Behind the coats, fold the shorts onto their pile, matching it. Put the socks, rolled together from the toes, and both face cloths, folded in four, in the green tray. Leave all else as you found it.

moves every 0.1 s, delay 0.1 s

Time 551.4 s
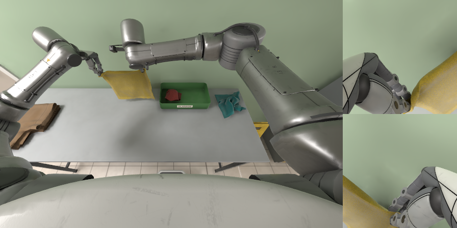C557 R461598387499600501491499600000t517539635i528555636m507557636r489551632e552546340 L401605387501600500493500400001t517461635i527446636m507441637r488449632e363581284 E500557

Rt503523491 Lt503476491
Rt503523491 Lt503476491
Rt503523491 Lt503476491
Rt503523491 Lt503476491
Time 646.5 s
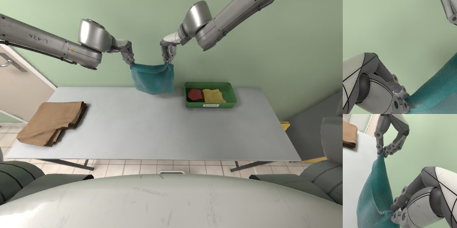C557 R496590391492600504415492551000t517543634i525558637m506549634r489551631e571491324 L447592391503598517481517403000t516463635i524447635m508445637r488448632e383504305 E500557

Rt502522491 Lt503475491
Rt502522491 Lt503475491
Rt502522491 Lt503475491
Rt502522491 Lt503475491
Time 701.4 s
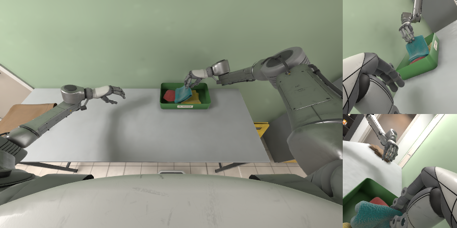C557 R531643399456590500410456500005t516535635i526555636m506557637r489552631e595562332 L416645371539590521421544458050t513483634i524416635m506416635r488416632e362595270 E500557

R521515498500500498500t502523492
R519516498500500497500t502523492
R518516498500500497500t502523492
R517517499500500497500t502523492
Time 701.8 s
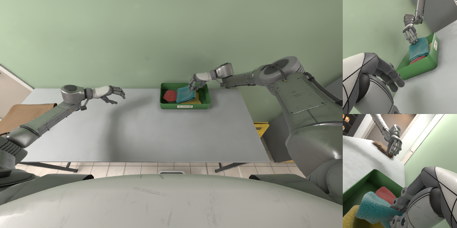C557 R539649399460592500408460500005t516535635i526555636m506557637r489552631e596568330 L416645371539590521421544458050t513483634i524416635m506416635r488416632e362595270 E500557

R516517499500500497500t502523492e493524496
R513516498500500496500t502523492e493523496
R512513498501500496500t502523492e494518498
R508509498501500497500t503523492e493512499
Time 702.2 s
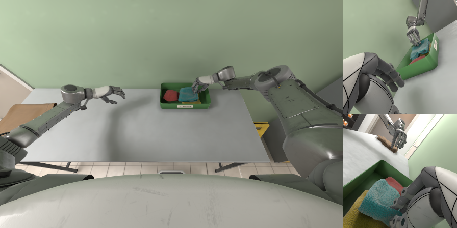C557 R544656399463593499407463500005t516535635i526555636m506557637r489552631e595574329 L416645371539590521421544458050t513483634i524416635m506416635r488416632e362595270 E500557

R505507498500500498500t503523492e491510500
R503503498t503523492e493508500
Rt503523492
Rt503523492
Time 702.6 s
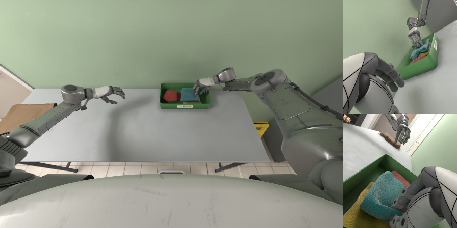C557 R547659399466594500406466500005t516535635i526555636m506557637r489552631e594577329 L416645371539590521421544458050t513483634i524416635m506416635r488416632e362595270 E500557

Rt503523492
Rt503523492
Rt503523492
R500499497t503523492
R501499496t503523492
Rt503523492
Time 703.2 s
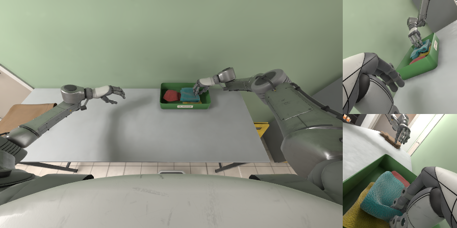C557 R547659399466594500406466500005t516535635i526555636m506557637r489552631e594577329 L416645371539590521421544458050t513483634i524416635m506416635r488416632e362595270 E500557

Rt503523492
Rt503523492
Rt503523492
Rt503523492
Rt503523492
R501499498500500499500t502521493i496488495m500492496r500502500
R502499498500500497500t501510497i499502500m500502498r500509501
R504499497501500495500t499497499i500513500m500515500r500521502
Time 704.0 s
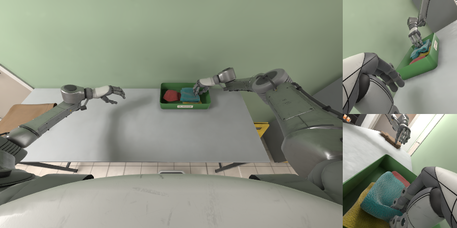C557 R547659398467594500406467500005t516535635i525555636m507557637r489553631e595575329 L416645371539590521421544458050t513483634i524416635m506416635r488416632e362595270 E500557

R505499497501500494500t499493499i500513499m500512499r500516500
R505499498500500494500t498491500i499518500m500513499r500508499
R505499498500500494500i499510499m500506499r500505499e499500501
R505499498500500494500t500498500i500503499
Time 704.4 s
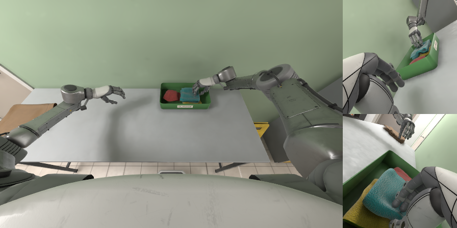C557 R549660398475597500403475500029t515528634i525574636m507573635r489571632e596572329 L416645371539590521421544458050t513483634i524416635m506416635r488416632e362595270 E500557

R505499499500500494500
R505499498500500494500i500499500m500499500
R505499499500500494500
R505499498500500494500
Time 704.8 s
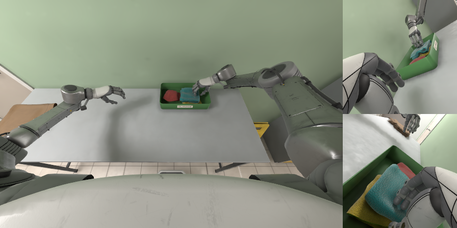C557 R551660398484599500401484500031t515527634i525574635m507574635r489574632e597568330 L416645371539590521421544458050t513483634i524416635m506416635r488416632e362595270 E500557

R504499498500500494500
R504496498500500495500e499497501
R503492498e501499500
R501487498e502496500
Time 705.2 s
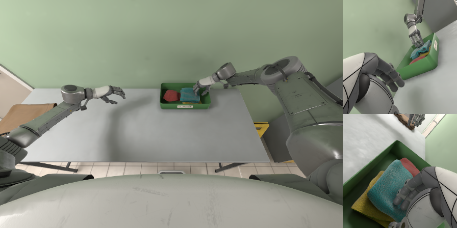C557 R553660398491600500400491500030t515527634i525574635m507574635r489574632e598565330 L416645371539590521421544458050t513483634i524416635m506416635r488416632e363595270 E500557

R500482498
R500477497500502500500
R498472494500507500500
R498472491500511500500
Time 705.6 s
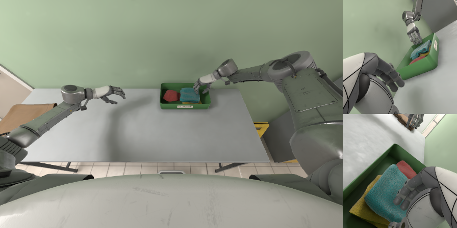C557 R553652398492600500400492502030t515527634i525574635m507573635r489574632e603557329 L416645371539590521421544458050t513483634i524416635m506416635r488416632e362595269 E500557

R498477489500512500500
R498484489500510501500
R498490491500508501500
R498494494500505501500
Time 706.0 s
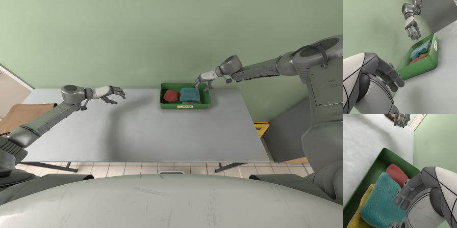C557 R552644394492600502402491517030t515527634i525574635m507573635r489574632e611548326 L416645371539590521421544458050t513483634i524416635m506416635r488416632e362595270 E500557

hold
R500499498
hold
hold
hold
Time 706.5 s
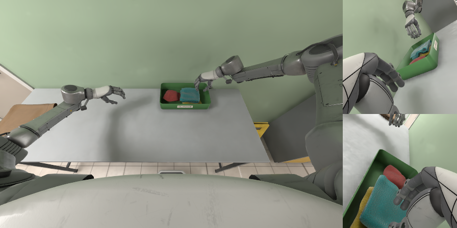C557 R551643393491600502402491520030t515527634i525574635m507573635r489574632e612547325 L416645371539590521421544458050t513483634i524416635m506416635r488416632e362595270 E500557

hold
R501500500
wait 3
R501497497500502500500t499496500i500504500m500505500r500504500 L501498498t500502499i500498500m500497500r500497500
R502495495500504499500t499493500i500508500m500508500r500508500 L501497496500499501500t499506499i500494500m500494500r500493500
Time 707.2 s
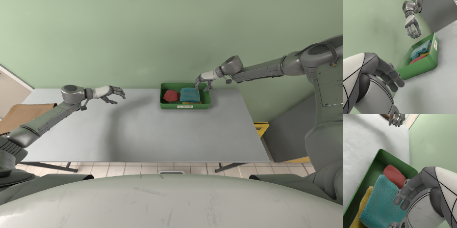C557 R551643393491600502402491520031t515527634i525574635m507574635r489575632e612547325 L416645371539590521421544458051t513483634i524416635m506416635r488416632e362595270 E500557

R503493492500507499500t498490500i500510500m500511500r500510500 L501496494499498501500t499509500i500491500m500491500r500491500
R504491490500509500500t498489500i500511500m500511500r500511500 L501495493499497501500t498510500i500490500m500490500r500490500
R505489488500511500500t498489500i500510500m500511500r500511500 L501494492499496502500t498510500i500490500m500489500r500490500
R505488486500513500500t498489500i500510500m500510500r500511500 L501493491498496503500t498510500i500490500m500489500r500489500
